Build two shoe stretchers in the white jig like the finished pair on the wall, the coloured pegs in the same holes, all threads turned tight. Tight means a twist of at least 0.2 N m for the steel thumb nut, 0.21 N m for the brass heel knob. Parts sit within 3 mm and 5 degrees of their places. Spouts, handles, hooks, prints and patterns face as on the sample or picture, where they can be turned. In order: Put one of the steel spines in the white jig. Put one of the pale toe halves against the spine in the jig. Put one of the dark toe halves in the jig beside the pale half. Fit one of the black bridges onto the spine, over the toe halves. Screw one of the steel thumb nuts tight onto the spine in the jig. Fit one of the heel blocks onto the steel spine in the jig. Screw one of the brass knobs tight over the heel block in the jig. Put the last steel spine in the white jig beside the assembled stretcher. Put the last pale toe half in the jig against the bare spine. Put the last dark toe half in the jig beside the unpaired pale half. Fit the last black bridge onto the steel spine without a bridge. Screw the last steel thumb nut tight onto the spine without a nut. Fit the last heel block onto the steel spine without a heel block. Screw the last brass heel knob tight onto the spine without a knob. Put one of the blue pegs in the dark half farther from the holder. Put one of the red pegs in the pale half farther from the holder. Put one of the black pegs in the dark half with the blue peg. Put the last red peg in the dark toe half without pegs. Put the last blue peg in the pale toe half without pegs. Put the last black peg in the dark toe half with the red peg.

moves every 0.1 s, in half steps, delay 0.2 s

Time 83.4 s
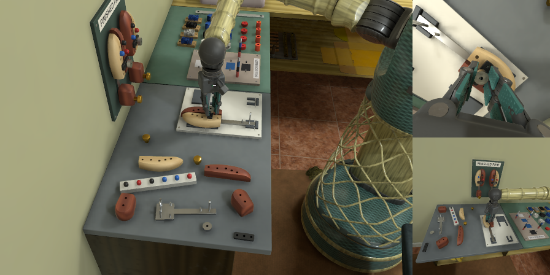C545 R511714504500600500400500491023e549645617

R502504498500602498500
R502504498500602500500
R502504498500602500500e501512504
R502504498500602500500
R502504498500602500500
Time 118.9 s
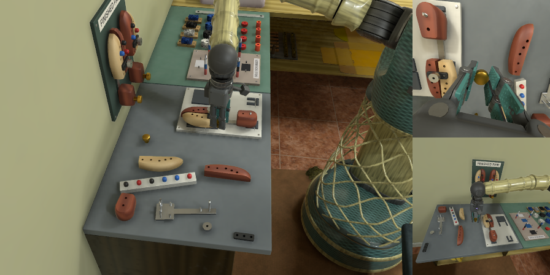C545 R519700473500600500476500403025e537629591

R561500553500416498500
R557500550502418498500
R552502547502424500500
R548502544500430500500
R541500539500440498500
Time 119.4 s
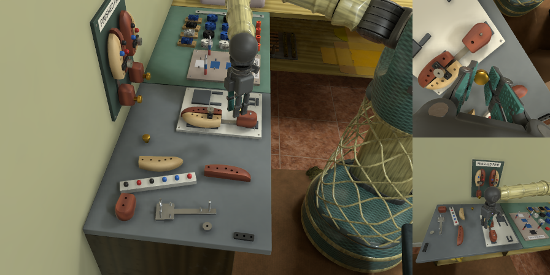C545 R535700489499600500558500418025e545639610

R535500531500450498500
R528500524502460500500
R523500517502470500500
R516500511500480500500
R513500507500488500500
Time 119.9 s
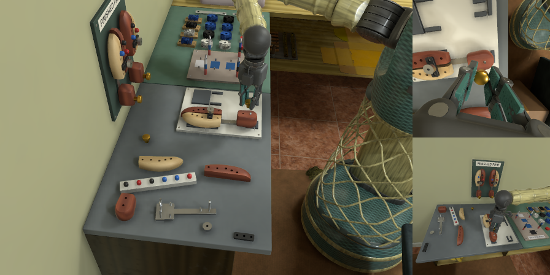C545 R545700498500600500589500455025e550645618

R506500503500494500500
R502500500
hold
hold
R502502500
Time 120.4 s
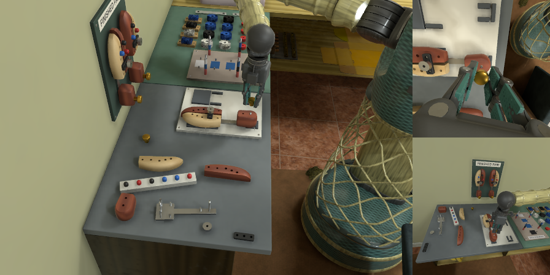C545 R546700500500600500593500463025e550646619

R502504498
R502508498
R502512498
R502516500
R504520501
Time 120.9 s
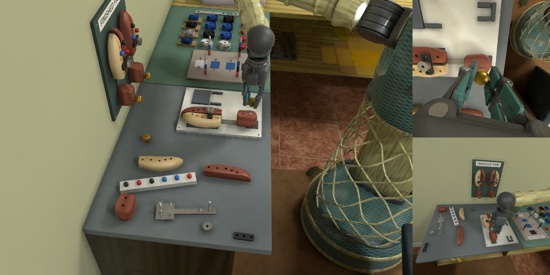C545 R546702500500600500593500463025e550647619

R504520501
R502520498
R502520498
R502518500
R502516500
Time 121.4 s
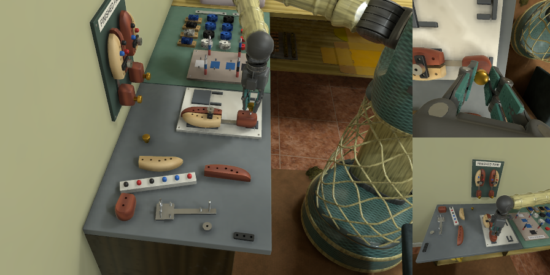C545 R546707500500600500593500463025e550647619

R502514498
R502510498
R502506500500504500500
R502502500500526500500
R502502500500552500500
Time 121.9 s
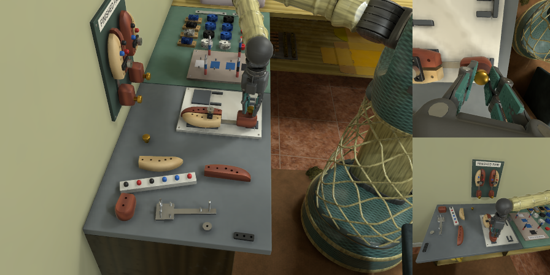C545 R546710500500600500593500462025e550647619

R502502500500576500500
R502502500500594500500
R502502500500602500500
R502502500500604500500
R502502500500602500500
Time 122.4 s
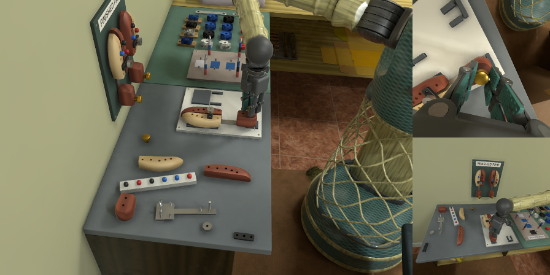C545 R546710500500600500543500410025e550648619

R502502500500604500500
R502502500500604498500
R502502500500604498500
R502502500502604500500
R502502500502602500500
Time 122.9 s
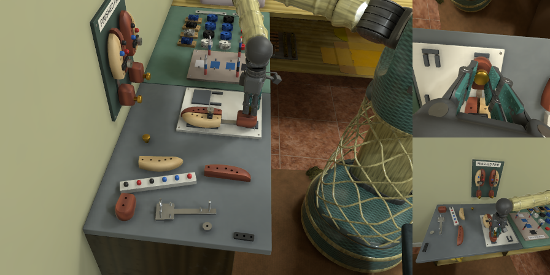C545 R546710500500600499449500414025e550648620

R502502500502602500500
R502502500502604500500
R502502500500604500500
R502502500500604500500
R502502498502604500500
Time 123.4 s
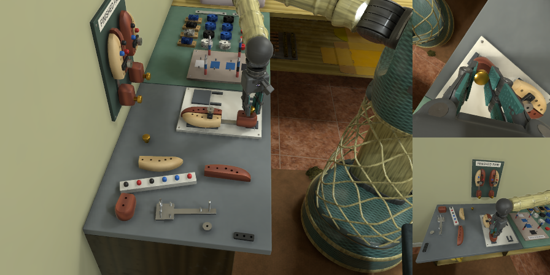C545 R546710500500600500400500493025e550648620

R500502498500604500500
R500502498500604500500
R502502500500602500500
R502502500500602500500
R502502498500604500500
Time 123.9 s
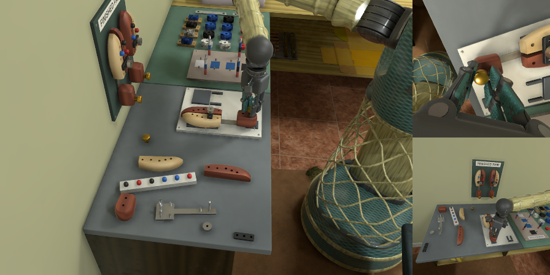C545 R546710500500600500431500572025e550647619

R502502498500604500500
R502502498500602500500
R502502498500604500500
R502502500500604500500
R502502500500602498500
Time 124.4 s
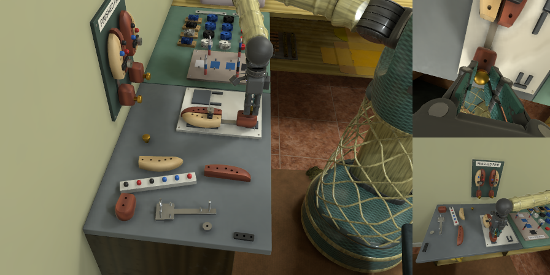C545 R546710500500600500531500595025e550647619

R502502498500602498500
R502502498500590500500
R502502498500570500500
R502502498500542500500
hold
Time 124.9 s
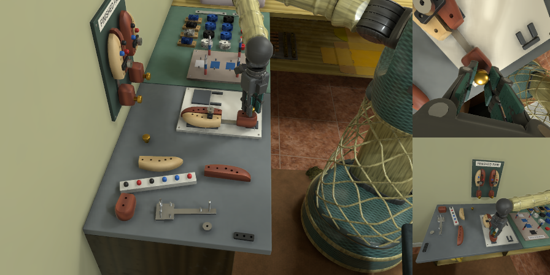C545 R546710500500600500592500539025e550647619

R502502498500504500500
hold
R502502500500500500512
hold
R502502498
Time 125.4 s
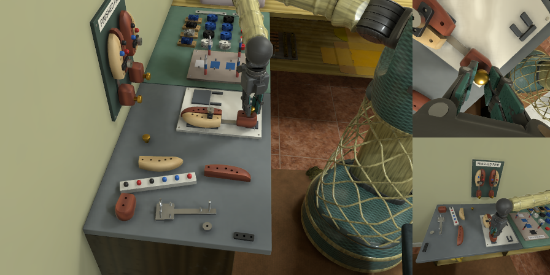C545 R546710500500600500595500532025e550647619

hold
hold
R502500500500484500500
R502500500500458500500
R502500498500432500500
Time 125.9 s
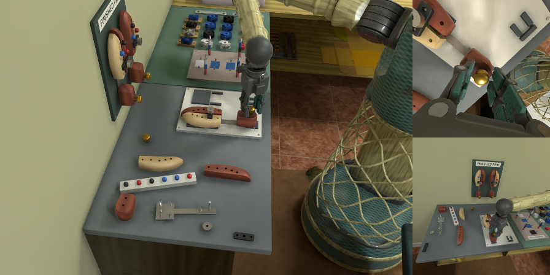C545 R546710500500600500593500537037e550647619

R502500498500412500500
R502500500500402500500
R502500500500398500500
R502502498500400500500
R502502498500400502500
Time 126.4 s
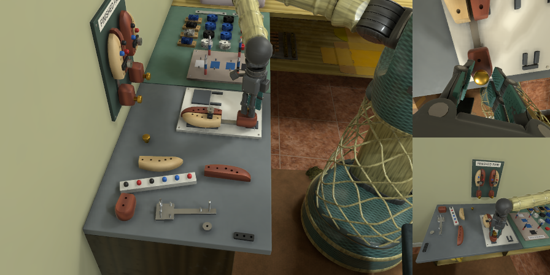C545 R546710500501600500537500593037e550647619

R500500500500398502500
R502500500500398500500
R502500498500400500500
R502500498500400500500
R502500498500398500500
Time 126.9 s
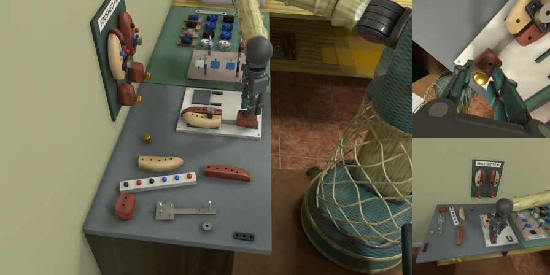C545 R546710500500600500446500584037e550646619

R502500498498400500500
R502500500498400500500
R502500500500400500500
R502500500500398500500
R502500498500398500500
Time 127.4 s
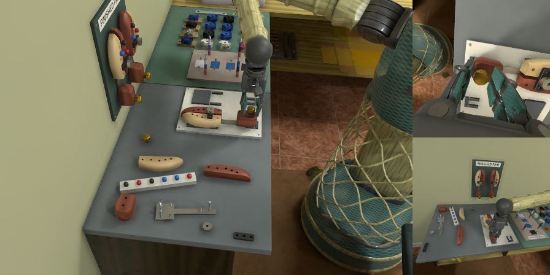C545 R546710500500600500400500505037e550647619

R502500498500400502500
R502500498500400502500
R502500500500398500500
R502500500500398500500
R502500500498400500500
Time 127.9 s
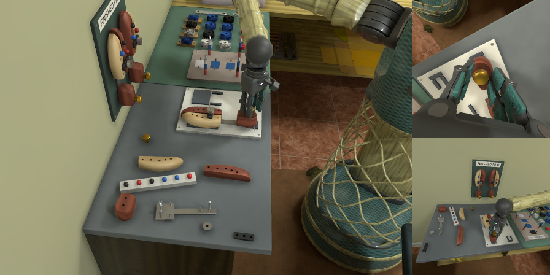C545 R546710500500600500438500421037e550646619

R502500498498400500500
R502500498500400500500
R502500498500400500500
R502500498500398500500
R502500500500398500500
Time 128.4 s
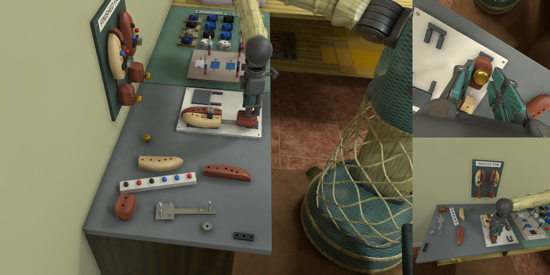C545 R546710500500600500528500404037e550646619

R502500500500398500500
R502500500498404500500
R502500498498420500500
R502502500500442500463
R502502500500468502500
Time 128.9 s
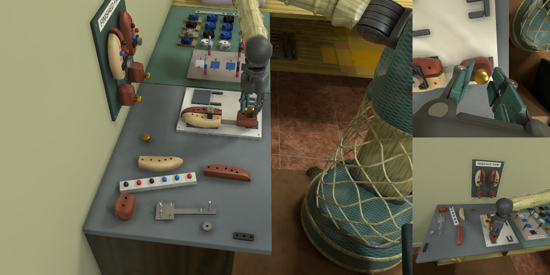C545 R546710500501600500590499456037e550646619

hold
hold
R502500498500504500500
R502502498500526500500
R502504500502554500500
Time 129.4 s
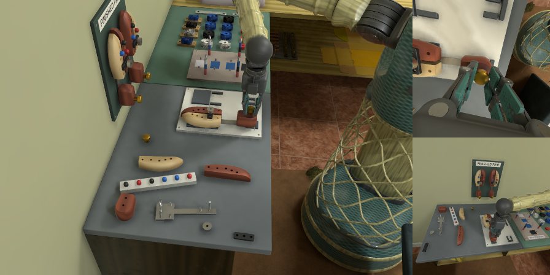C545 R546710500500600500597500474025e550646619

R502504500502578500500
R502504500500594500500
R502504500500600500500
R502504500502602500500
R502504500502602500500
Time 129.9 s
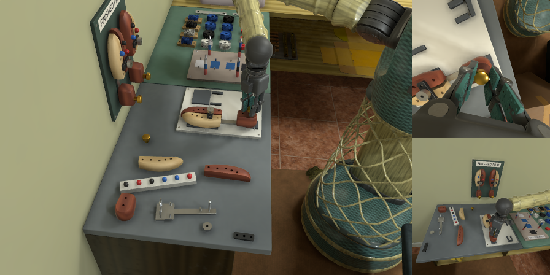C545 R546710500500600500555500416025e550646619

R502504500502602500500
R502504500502602500500
R502504500502602500500
R502504500502602500500
R502504500502602500500
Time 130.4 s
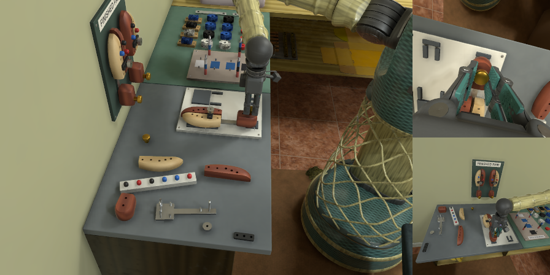C545 R546710500500600500473500404025e550646619

R502504500502602500500
R502504500500604500500
R502504500500602498500
R502504500502602498500
R502504500502602500500
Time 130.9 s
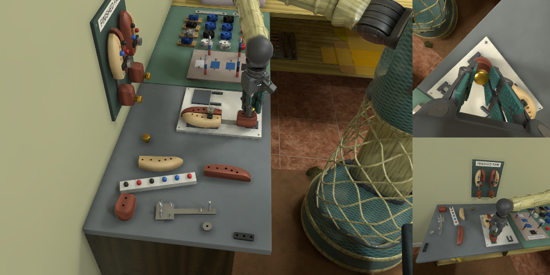C545 R546710500500600499406499467025e551646620

R502504500502602500500
R502504500500602500500
R502504500500602500500
R502504500502602500500
R502504500502604500500
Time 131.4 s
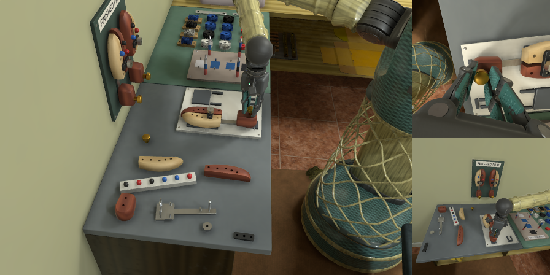C545 R546710500500600500424500564025e550646620

R502504500500602500500e503516507
R502504500500602500500
R502504500500602500500
R502504498500600500500
R502504498500602500500
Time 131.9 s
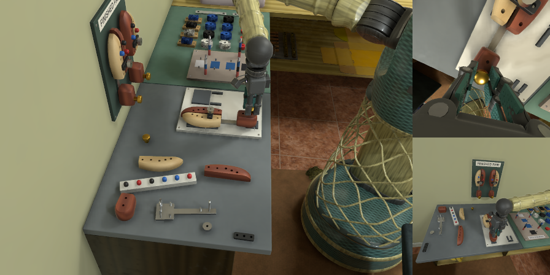C545 R546710500500600500509500600025e550647619

R502504500500602498500
R502504500500602498500
R502504500502592500500
R502504498502574500500
R502504498500550500500
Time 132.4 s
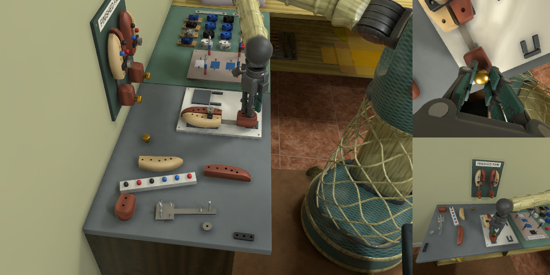C545 R546710500500600500585500553025e550646619

R502504500500524500500
hold
hold
R502504498500500500512
hold
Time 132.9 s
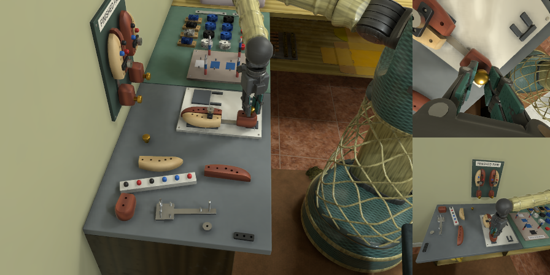C545 R546710500500600500595500532025e550646619

hold
hold
R502498500500496500500
R502500500500474500500
R502500498500450500500
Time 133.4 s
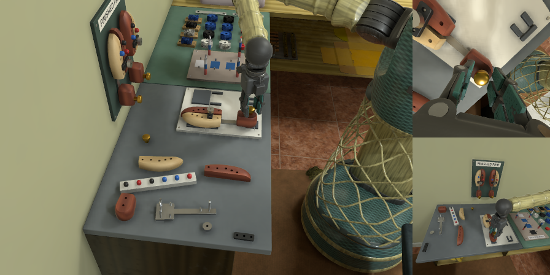C545 R546711500500600500594500533037e550646619

R502500498500426500500
R502500498500408500500
R502502500500400500500
R502500500500398500500
R502500498500400500500
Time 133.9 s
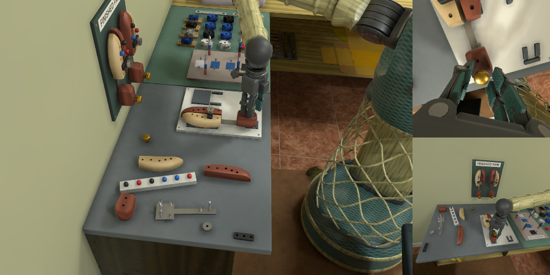C545 R546711500500600500558500582037e550646619

R502500498500400500500
R502500498498400500500
R502500500498398500500
R502500500500398502500
R502500500500398502500
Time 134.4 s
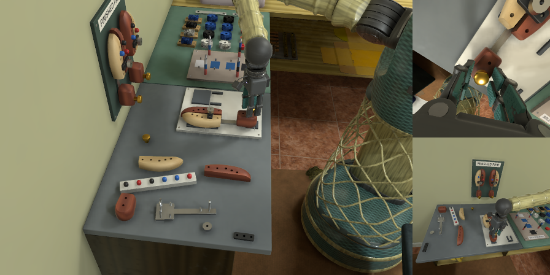C545 R546711500501600500458500591037e550646619

R502500498500400500500
R502500498500400500500
R502500498500400500500
R502500498500400500500
R502500500500398500500
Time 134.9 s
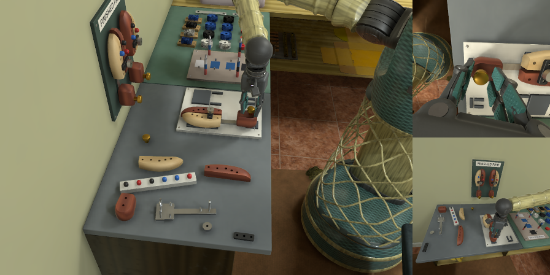C545 R546710500500600500402500519037e550646619

R502502500498398500500
R502502500498398500500
R502500498500398500500
R502500498500400502500
R502500498500400502500
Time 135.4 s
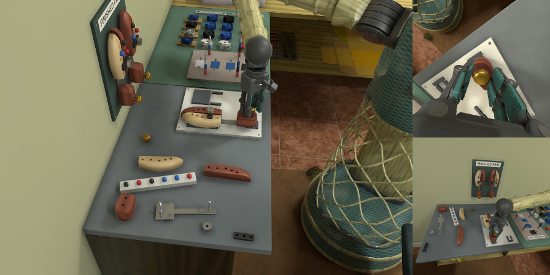C545 R546710500500600500428500430037e550646619

R502500500500400500500
R502500500500398500500
R502500498500398500500
R502500498500400500500
R502500498498400500500e506520511
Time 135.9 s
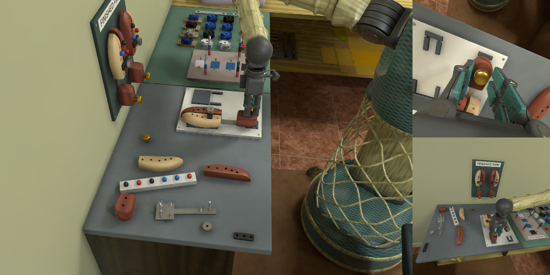C545 R546710500500600500515500401037e550645619

R502500500498398500500
R502500500500398500500
R502498498500406500500
R502500498500426500500
R502502498500450500463
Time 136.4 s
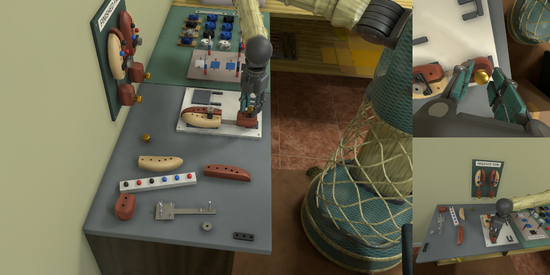C545 R546710500500600500588500453037e550646619

R502500500500476500500
R502500500
hold
hold
hold
R502502498500510502500
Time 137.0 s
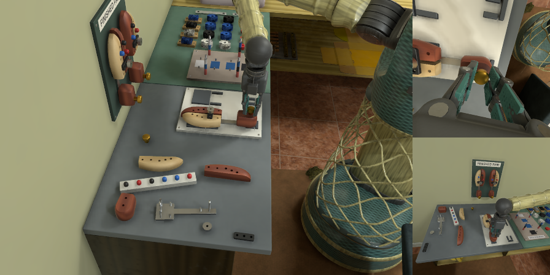C545 R546710500501600500597500475025e550646619

R502504498500534502500
R502504500500560500500
R502504500500584500500
R502506498502596500500
R502506498502602500500
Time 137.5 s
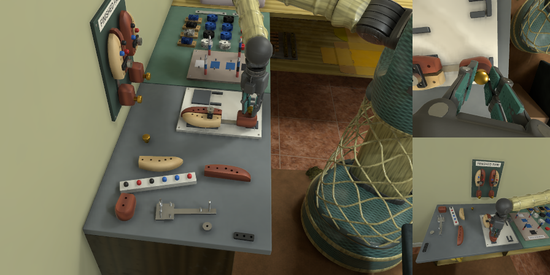C545 R546710500500600500579500438025e550647619

R502506500500602500500
R502506500500602500500
R502506500502602500500
R502506498502602500500
R502506498502602500500
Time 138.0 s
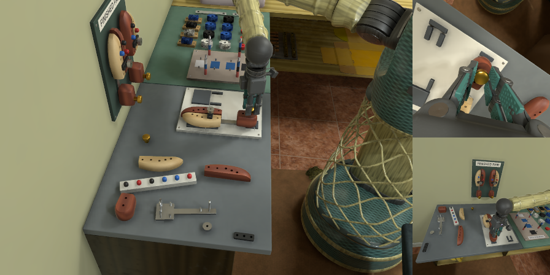C545 R546710500500600499496499400025e550647619

R502506498502604500500
R502506500500604498500
R502506500500602498500
R502506500500602498500
R502506498502602498500
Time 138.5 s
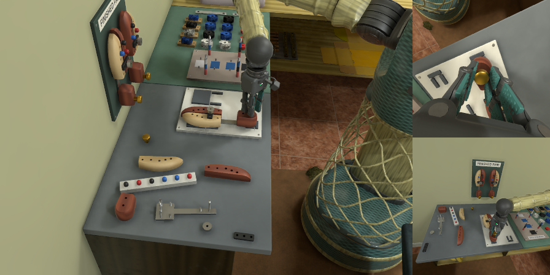C545 R546710500500600499416499446025e551647620

R502506498502602498500
R502506498502602498500
R502504498500602500500
R502504498500602500500
R502504498500602500500
